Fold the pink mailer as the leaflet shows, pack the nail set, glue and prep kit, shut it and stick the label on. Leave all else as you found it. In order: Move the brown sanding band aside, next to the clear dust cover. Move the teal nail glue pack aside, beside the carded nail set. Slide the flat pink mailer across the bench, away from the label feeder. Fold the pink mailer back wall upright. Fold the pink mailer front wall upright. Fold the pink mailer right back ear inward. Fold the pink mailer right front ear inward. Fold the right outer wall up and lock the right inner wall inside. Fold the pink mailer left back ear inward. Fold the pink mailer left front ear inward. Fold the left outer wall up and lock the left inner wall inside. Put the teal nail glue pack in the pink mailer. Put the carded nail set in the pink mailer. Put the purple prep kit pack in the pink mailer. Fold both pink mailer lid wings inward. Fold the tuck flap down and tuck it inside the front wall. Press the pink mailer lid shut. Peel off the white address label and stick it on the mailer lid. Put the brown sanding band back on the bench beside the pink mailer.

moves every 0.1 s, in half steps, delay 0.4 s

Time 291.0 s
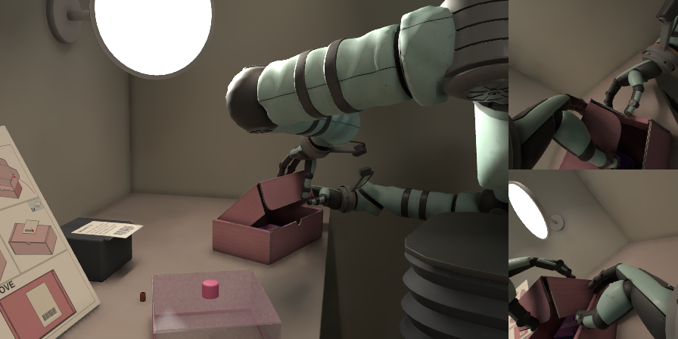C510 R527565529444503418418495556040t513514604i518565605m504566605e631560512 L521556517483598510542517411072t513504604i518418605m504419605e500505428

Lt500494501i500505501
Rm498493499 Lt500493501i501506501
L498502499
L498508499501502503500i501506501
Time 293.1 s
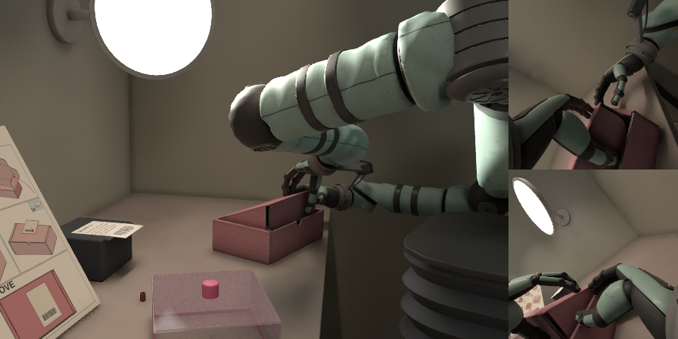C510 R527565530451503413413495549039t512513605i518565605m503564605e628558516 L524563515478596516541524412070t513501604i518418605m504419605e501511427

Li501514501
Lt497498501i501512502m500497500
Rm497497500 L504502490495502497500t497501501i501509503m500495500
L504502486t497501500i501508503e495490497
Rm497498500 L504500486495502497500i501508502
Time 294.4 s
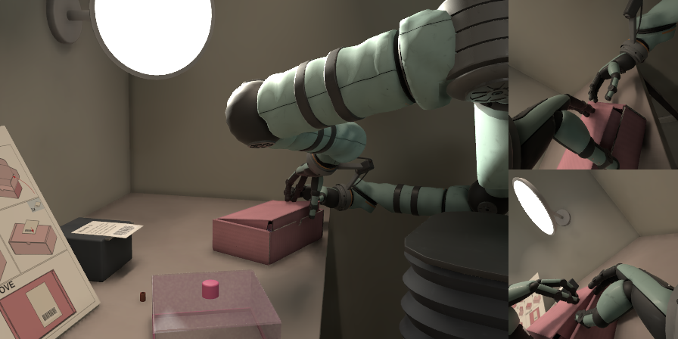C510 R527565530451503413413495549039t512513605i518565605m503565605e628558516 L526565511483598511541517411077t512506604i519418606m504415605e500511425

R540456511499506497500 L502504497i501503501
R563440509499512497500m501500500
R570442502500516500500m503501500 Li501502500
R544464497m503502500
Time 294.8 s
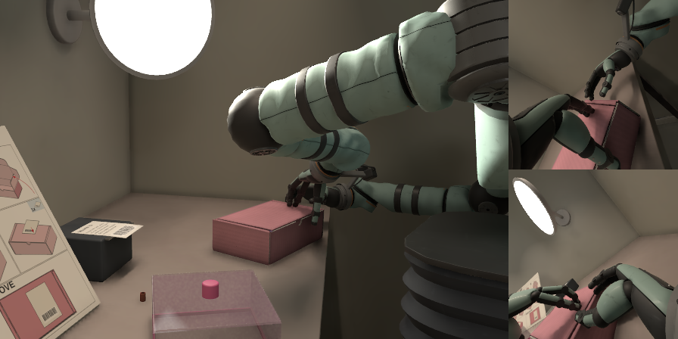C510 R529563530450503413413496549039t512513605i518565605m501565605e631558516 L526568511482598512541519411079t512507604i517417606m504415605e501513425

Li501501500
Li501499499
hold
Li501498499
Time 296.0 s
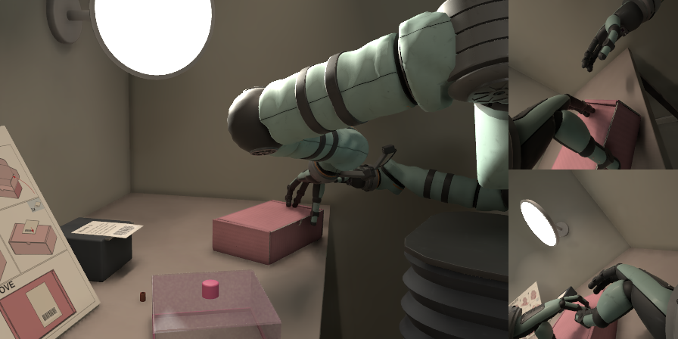C510 R541553532442503418418496557040t512513605i518565605m504566605e646556514 L524568512483598512541518411079t512507604i519416605m504415605e501513425

L453496529t499497501e509492513
L456498529e511494516
L457498527t499498501
L468496520
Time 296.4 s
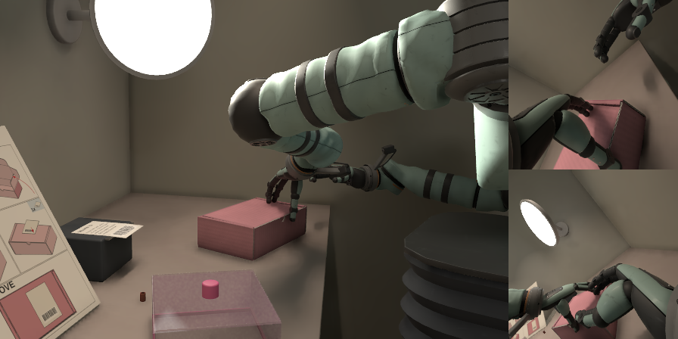C510 R541553532442503418418496557040t512513605i518565605m504566605e646556515 L512568521483598511541518410080t513508604i518412604m504414605e501509428

hold
L498498499
hold
hold
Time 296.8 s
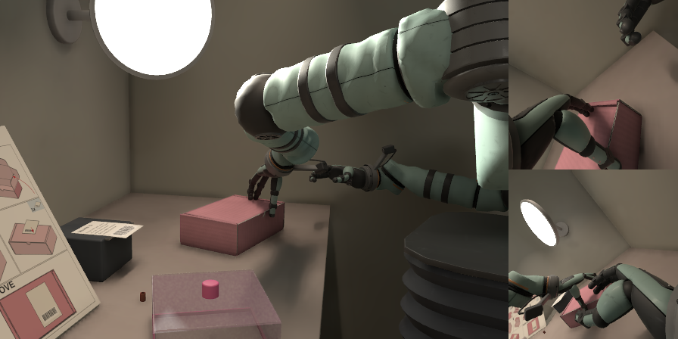C510 R541553532442503418418496557040t512513605i518565605m504566605e646556515 L504568526483598511541518410080t513508604i518414605m504414605e503508430

hold
L504476493
L508454488t500497500i500505500m500503500
L506450480502496501500t500492500i500510500m500509500
L501456472502490504500t500489500i500513500m500513500
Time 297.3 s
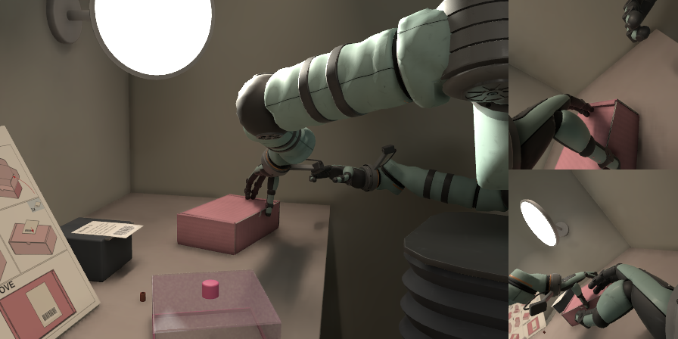C510 R541553532442503418418496557040t512513605i518565605m504566605e646556515 L503568527483598512541518410079t513506605i518414605m504414605e504508431

L490468460504484509500t500490499i500513500m500512500e481486481
L482476450506476513500t500490499i500513500m500512500e480494475
L477482443506472513500t500489500i500513500m500512500e481502471
L475484439506472513500t500489500i500505500m500511500e482506469
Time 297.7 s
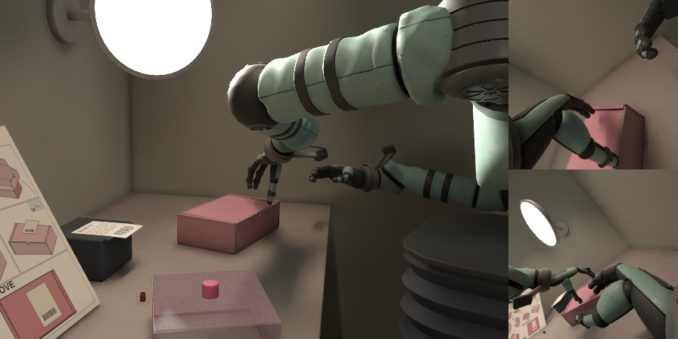C510 R541553532442503418418496557040t512513605i518565605m504566605e646556515 L504559524482598512543519412067t513500605i517422605m504420605e501505429

L473484438506474513500t500496500i500505500m500505500
L473484438506472513500t500497500i500502500m500503500
L475486439505472515500t500500501i500499500m499500500
L472486440506472516500t501491498i500505499m500504499
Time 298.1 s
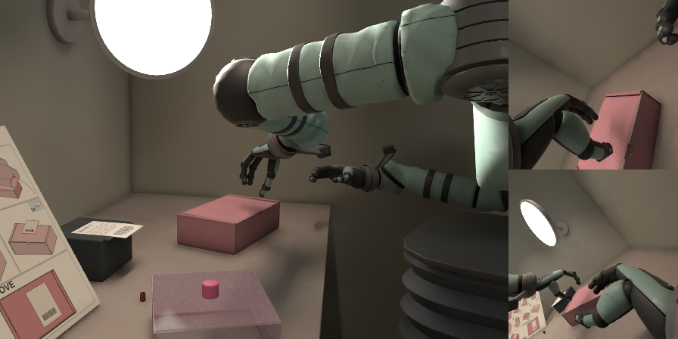C510 R541553532442503418418496557040t512513605i518565605m504566605e646556515 L499555513471595512556527422038t513488604i517438605m504436605e496503423

L469486440506472516500t500498500i500501500m500501500e493516474
L466488438506472513500t500493499i500504500m500502500e493516474
L458492435506472513500t499502501i500498501m500499501e493520467
L448496436505472515500i500499500e492522464
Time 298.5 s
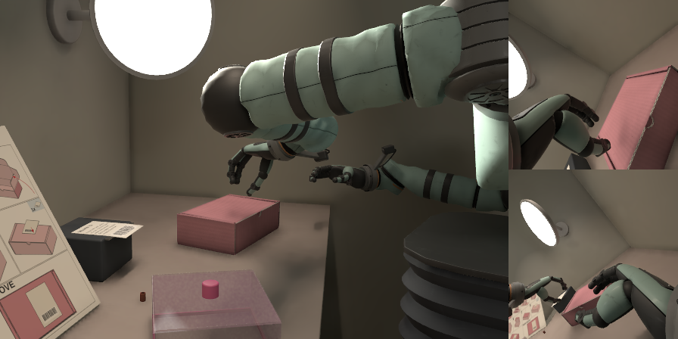C510 R541553532442503418418496557040t512513605i518565605m504566605e646556515 L492551499457590509568539438029t513482605i517440605m503440605e492507414

L444496436505472515500m500499500e493520462
L441498436507472514500t500501500e493520460
L441498436507472514500e494518461
L442498435506472513500e496518462
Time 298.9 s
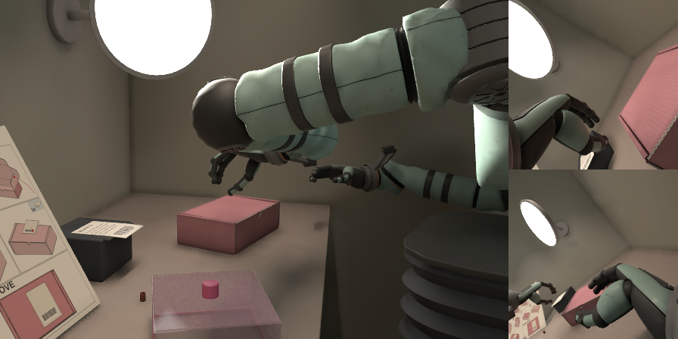C510 R541553532442503418418496557040t512513605i518565605m504566605e646556514 L482549485447584503575549455026t513480605i517441605m503441605e490511406

L441496436506472513500e498514463
L445498441505474515500e500512467
L467498462504484509500
hold
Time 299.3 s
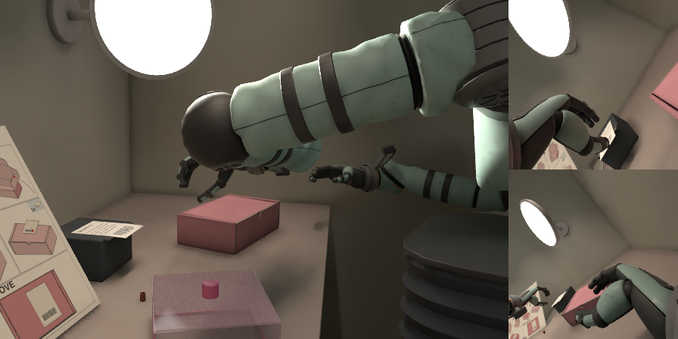C510 R541553532442503418418496557040t512513605i518565605m504566605e646556515 L469549471438579496577559474027t512481605i517441605m503440605e488515397

hold
hold
hold
hold
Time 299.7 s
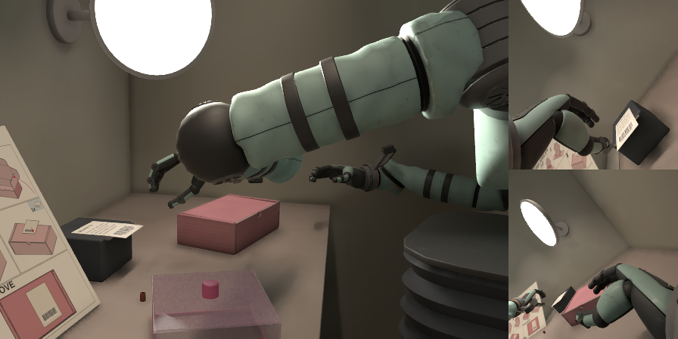C510 R540553532442503418418496557040t512513605i518565605m504566605e646556514 L461549462434575490575564486027t512481605i517441605m503440605e488517392

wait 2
L493528500504500517500t500499500i500501500m500501500
L483556501506500532500t500497500i500502500m500503500e521544511
L476558501506502532500t500496499i500501500m500501500e525552509
L471550501506502528500t501492498i500503499m500502499e520538513
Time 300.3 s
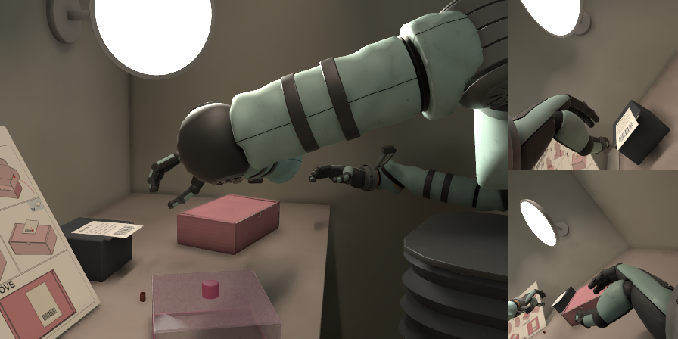C510 R541553532442503418418496557040t512513605i518565605m504566605e646556514 L461549462434575490575564485027t512481605i517441605m503440605e488517392

L467536500504500519500t501500500i501500500m500499500
L464522501502500511500t500498500i500501500m500501500
L465510499t500495499i500503500m500502500
L471502501t500491498i500505499m500504499
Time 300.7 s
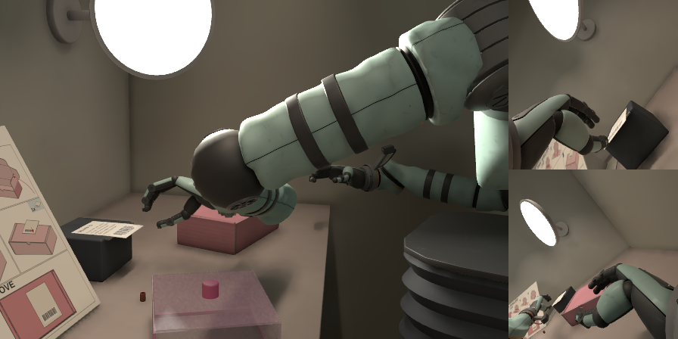C510 R540553532442503418418496557040t512513605i518565605m504566605e646556514 L456559463421560492561578488023t513478604i517442605m503442605e492524394

L484498499t500502500i500499500m500499500
Lt500505502i500499501m500500501
hold
L501498498t500501501m500502501
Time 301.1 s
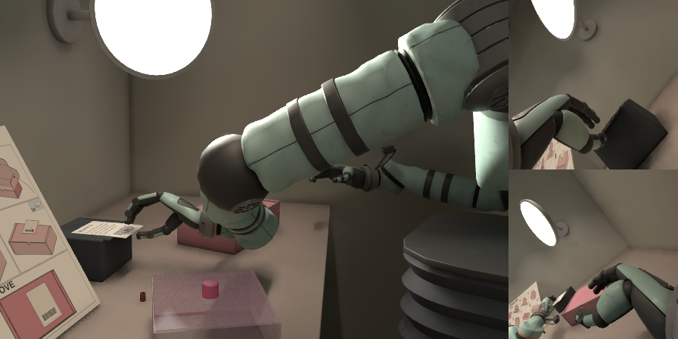C510 R541553532442503418418496557040t512513605i518565605m504566605e646556515 L447564464416554493554583489014t513472603i518446604m504444605e493526398

Lt500495500i500505500m500505500
Lt500494500i500505500m500506500
Lt500494500i500506500m500506500
Lt500495500i500506500m500506500
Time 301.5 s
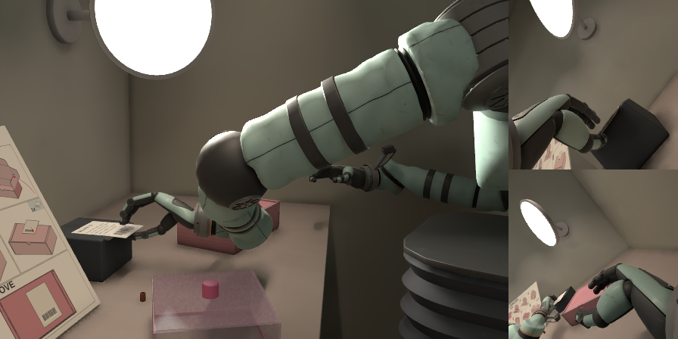C510 R541553532442503418418496557040t512513605i518565605m504566605e646556515 L446564464416554493555583489019t513476605i518445605m503444606e493525398

Lt500495500i500506500m500506500
Lt500495500i500506500m500506500
hold
Lt500495498i500504498m500501499
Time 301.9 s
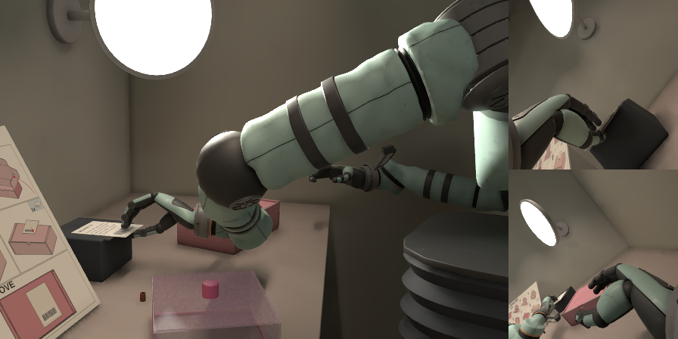C510 R541553532442503418418496557040t512513605i518565605m504566605e646556515 L446565464416554493555583489005t513469605i518451606m503451606e493525398

L499498497t501491496i499506497m500502498
Lt501488495i499508496m500503497
Lt501490496
Lt501492497
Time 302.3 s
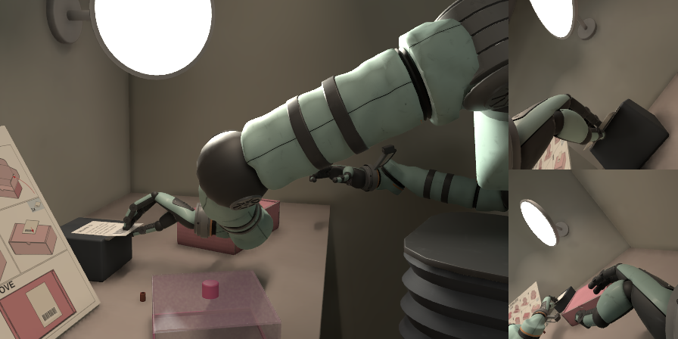C510 R541553532442503418418496557040t512513605i518565605m504566605e646556515 L446564464416554493555583489000t513468605i518454606m503455606e493525398

hold
hold
hold
hold
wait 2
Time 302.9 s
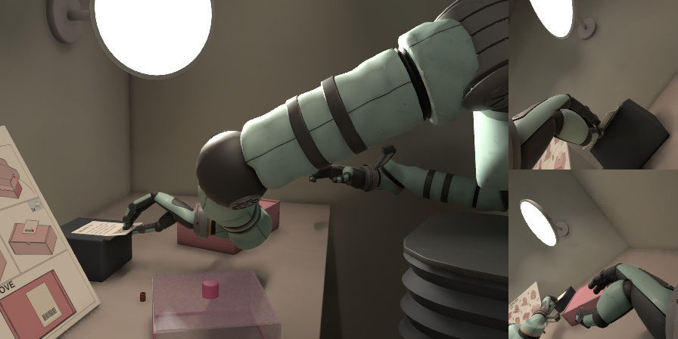C510 R541553532442503418418496557040t512513605i518565605m504566605e646556515 L446564464416554493555583489000t513465604i518454605m503455605e493525398

hold
L512486496501500503500
L522474495
L528468494501500506500
L521466492502500508500
L518466495502500508500
L515466495503500507500e504508490
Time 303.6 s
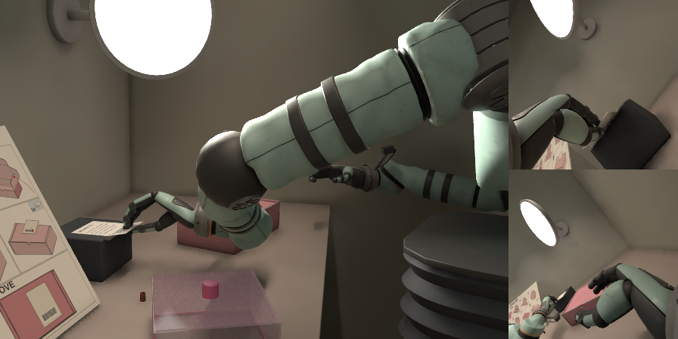C510 R540553532442503418418496557040t512513605i518565605m504566605e646556515 L447564464416553493554584489000t514465604i518454605m503455605e493525397

L515466495503500507500e506514487
L516466494500500507500e506514490
L515466495500500507500
L515466495502500508500t499493497
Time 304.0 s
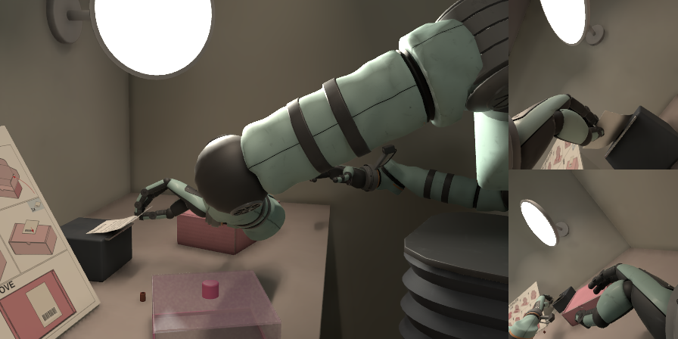C510 R541553532442503418418496557040t512513605i518565605m504566605e646556515 L452557463413550494550586490000t514464604i518455605m503455605e493526394

L515466495502500508500
L512468496502500508500e504510493
L508478495
hold
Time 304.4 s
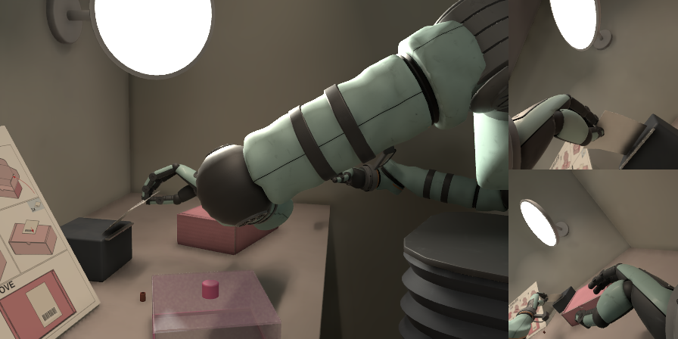C510 R541553532442503418418496557040t512513605i518565605m504566605e646556514 L455548462411545494545589491000t514464604i518456605m503455605e494529391

hold
hold
R488496504513492501500 L512498515500502500500
R476494508528484504500 L523498534500504500500
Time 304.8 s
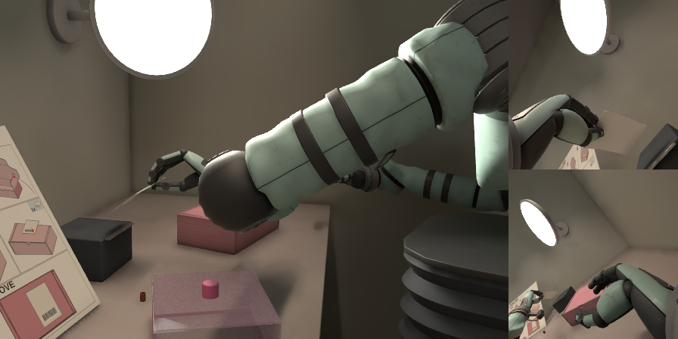C510 R541553532442503418418496557040t512513605i518565605m504566605e646556515 L457543462409541495542590492000t513465604i518456605m503455605e494530390

R473494509532482506500 L526498541499504502500
R475492510532482506500 L526498538499506502500
R475490510533482504500 L527498536500506500500
R474492507533482504500 L528498534500506500500e508498536
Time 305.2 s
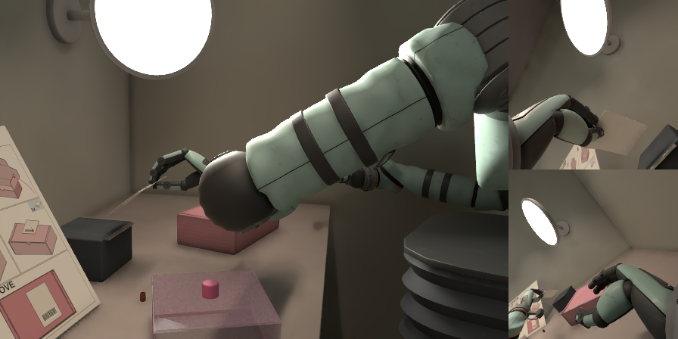C510 R539553532445506417417494555040t512513605i518565605m504566605e644555516 L458543463409541495542591491000t513465604i517456605m503455605e495530391

R472492506532482506500 L527496536500506500500e508494536
R472492506532484506500 L527498536498506499500e511498535
R474492507533484504500 L527498536498506499500e513498535
R475492505531482503500 L527496536500506500500e513498535
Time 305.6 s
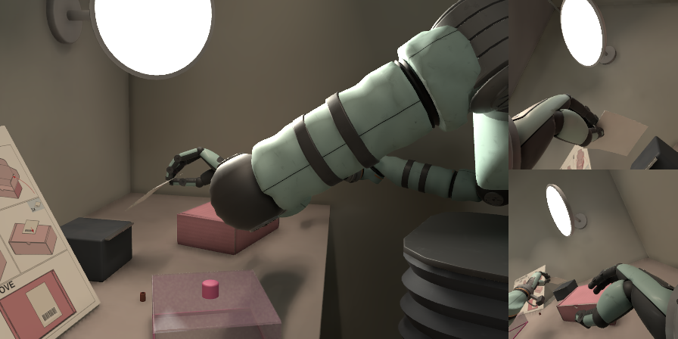C510 R533553535457528414410477537040t512513605i518565605m504566605e632551526 L465544474409541499541591489000t513465604i517456605m503455605e498532400

R475492505533482504500 L527496536500506500500e515496536
R474492507532482506500 L527498536500506500500e515496536
R473492504532482506500 L527498536500506500500
R473492504533484504500 L527498536500506500500
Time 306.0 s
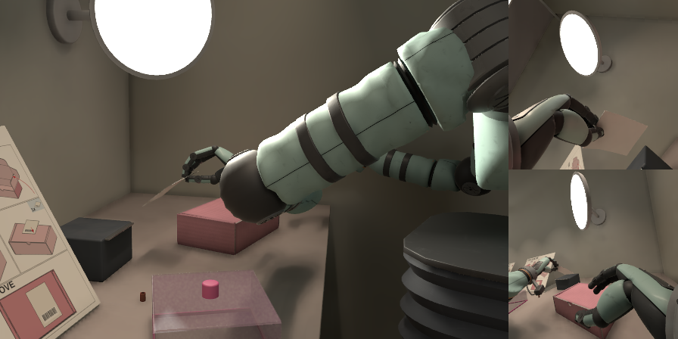C510 R527553537468547418408466517040t512513605i518565605m504566605e622547532 L471544483409541502540591486000t513465604i517456605m503455605e501532408

R475492505533484504500 L527496536500506500500
R476492504532482506500 L527496536500506500500
R475492503532482506500 L527498536499506502500
R473492504533484504500 L527498536499506502500e520488536
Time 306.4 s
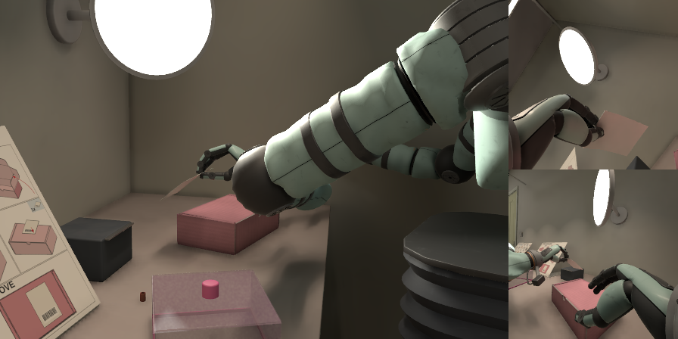C510 R521552539476565428408461495040t512513605i518565605m504566605e613541536 L476544491409541506539591484000t513465604i517456605m503455605e505531416

R473492504531484503500 L527496536500506500500e520486536
R475494503530482505500 L527496536498506499500e522488536
R476494504532482506500 L527496536498506499500e523488534
R476494504532482506500 L527496536500506500500e526488533
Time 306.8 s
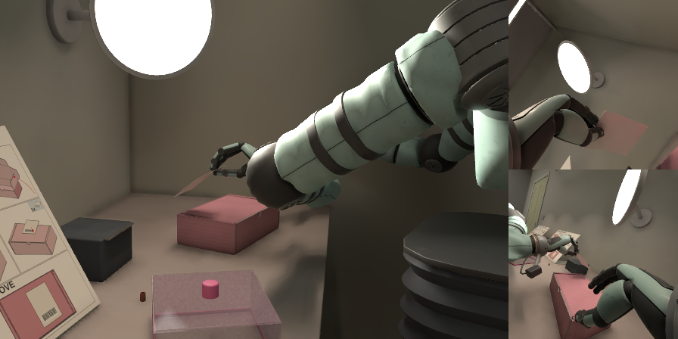C510 R516552542482580443412461473040t512513605i518565605m504566605e604535538 L482544501409540510538591482000t513465604i517456605m503455605e510530423

R475494503532482506500 L526498533500506500500e528490534
R476494501533484504500 L526498533500506500500e529488533
R477494502533484504500 L526498533500506500500
R476494504532482506500 L524498532500506500500
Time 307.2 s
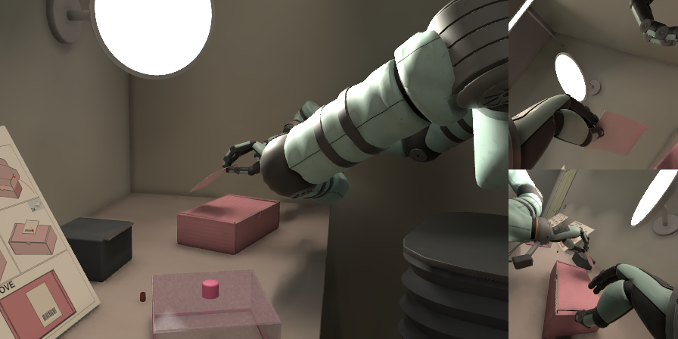C510 R510552544486591461419467452040t512513605i518565605m504566605e595529539 L488544510409540513537591480000t513465604i517456605m503455605e515528431

R476494504532482506500 L518504523
R476494501532482506500 L512510515498502499500t498493498
R476494501532482506500 L507516507
R479494503530484505500 L504518500
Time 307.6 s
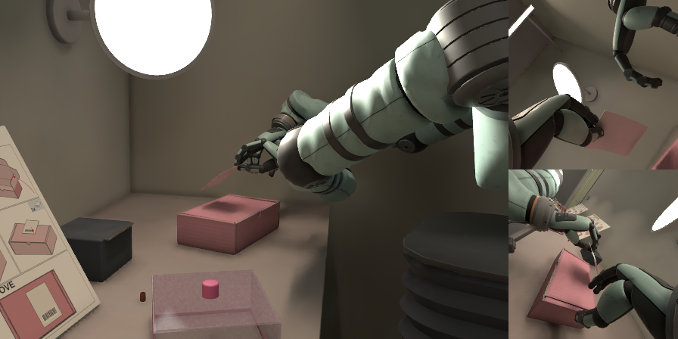C510 R504552546486597482428478435040t512513605i518565605m504566605e588525538 L494544518410540517536591478000t513465604i517456605m503455605e522526437

R488494500519492503500
L502500497
hold
R501496498500500500500
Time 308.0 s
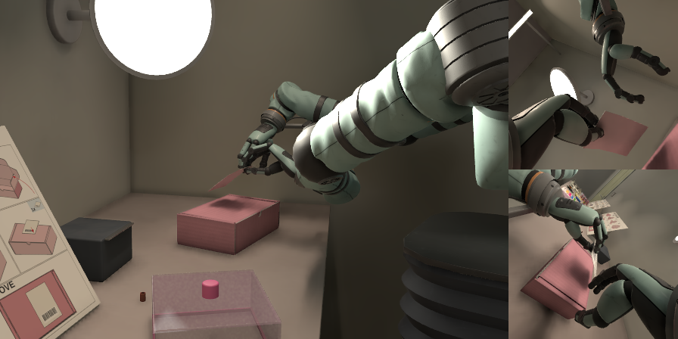C510 R498552548482598504439492421040t512513605i518565605m504566605e583521537 L496548522410540517536590477000t513465604i517456605m503455605e527526440

hold
hold
hold
hold
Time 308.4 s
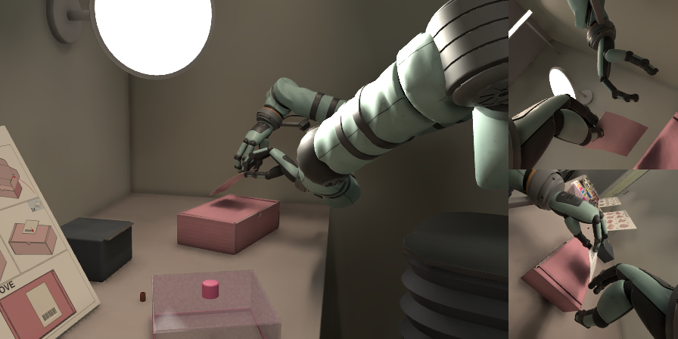C510 R497551548481598509441496420040t512513605i518565605m504566605e583521536 L496549522410540517536590477000t513465604i517456605m503455605e527526440

L500496496
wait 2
R488500478 L497506493
R473504461 L496516491t499492497
R467506455 L499520490
R470506455 L505520492
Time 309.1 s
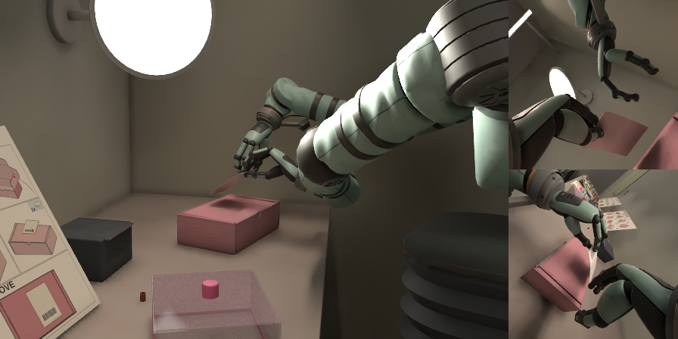C510 R497551549481598509441496420040t512513605i518565605m504566605e583521536 L496549522410540517536590477000t513465604i517456605m503455605e527526440

R472506458 L513520491
R475508461 L513520491
R478510460 L510520492
R481512462 L510520492
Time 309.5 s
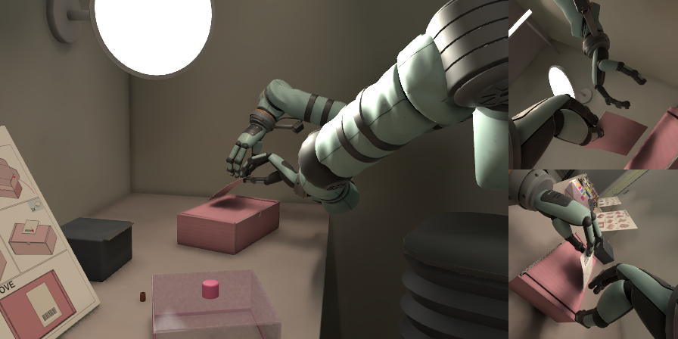C510 R491553541482598509441496420040t512513605i518565605m504566605e578521532 L496553521410540517536590477000t513465604i517456605m503455605e529529439

R484514461 L510522492
R487516465 L509520494
R492508479 L505508496
L500500496
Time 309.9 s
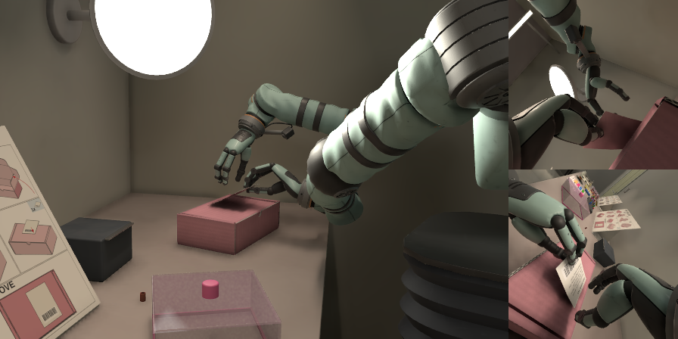C510 R485556533482598509441496420040t512513605i518565605m504566605e574522528 L498558520410540517536590477000t513465604i517456605m503455605e532531439

hold
hold
R501510498
R498524499
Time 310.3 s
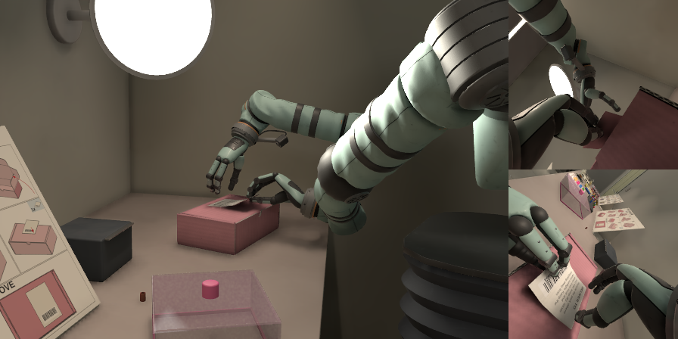C510 R483559527482598509441496420040t512513605i518565605m504566605e572523526 L499562519410540517536590477000t513465604i517456605m503455605e535533439

R498526499
R501522498 Lt500494498i500505498m500502500
R502510497 L502494497t500498499i500502499m500501500
Lt500501500i500499500m500499500
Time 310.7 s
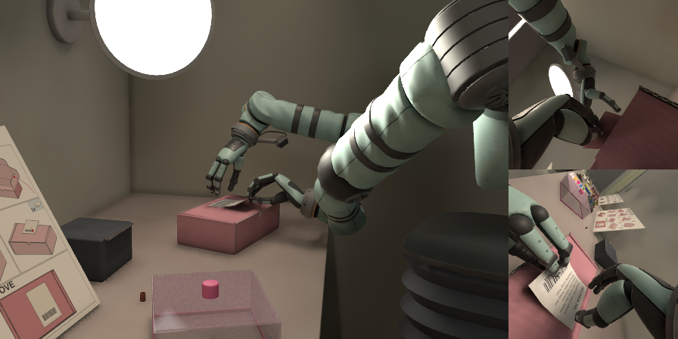C510 R483561528482598509441496420040t512513605i518565605m504566605e572524525 L499562519410540517536590477000t513465604i517456605m503455605e535533439

Rt501500500 L501494498i500499500
R501502498 L501492498t499502500i500498500m500497500
Lt500502500i500497500m500497500
L501494498t500506500i500494500m500494500
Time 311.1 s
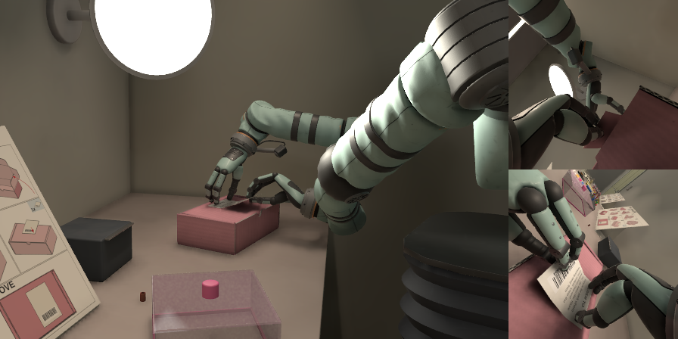C510 R482565528481598509441496420040t512513605i518565605m504566605e572525524 L499562519410540517536590477000t513466604i518456605m503455605e535532439

Rt501499500 Lt500507499m500495500
Lt500507499i500496500
hold
Lt499503500m500499500
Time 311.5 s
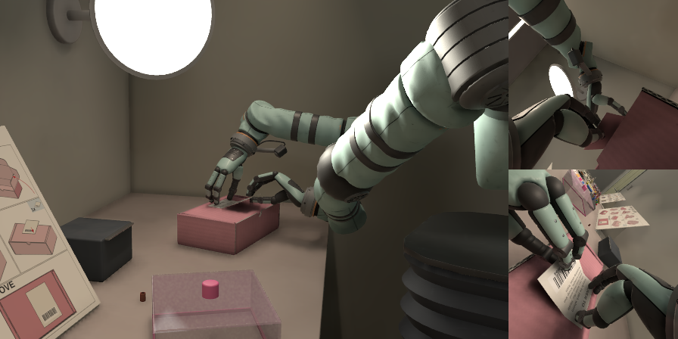C510 R482565528482598509440497420040t512513604i518565605m504566605e572524524 L499562519410540517536590477003t513468604i518453605m503452605e535532439

hold
Lt499500500
L509496494t499499500
L515494491t499498500
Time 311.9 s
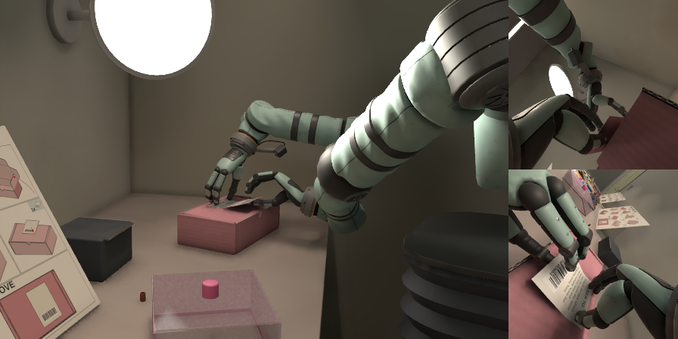C510 R482565528482598509440497420040t512513604i518565605m504566605e572524524 L499561519410540517536590477015t513476604i518448605m503448605e535532439

L519494489t499497500e495502497
L523494486t498497500e495502497
L526492486t499498500e495508492
L529490485e496510491
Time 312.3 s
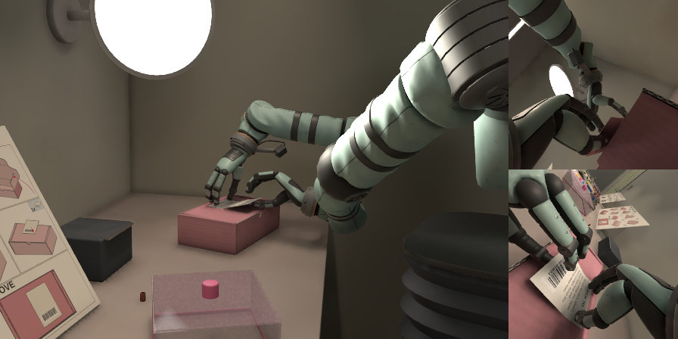C510 R482565528482598509440497420040t513513604i518565605m504566605e572524524 L500561519410540518536590477016t513477604i518448605m503448605e535533439

L530490483e496512491
L531490482e499512490
L523492486
hold
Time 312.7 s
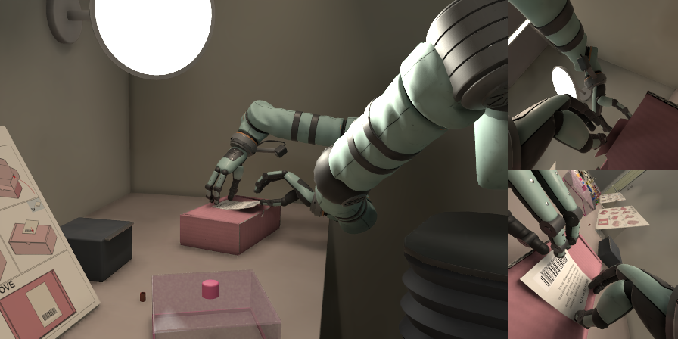C510 R482565528482598509440497420040t513513604i518565605m504566605e572524524 L506560516410540518536590477013t512474604i518448605m503448605e533534437

Rt499500501
hold
L501496498
hold
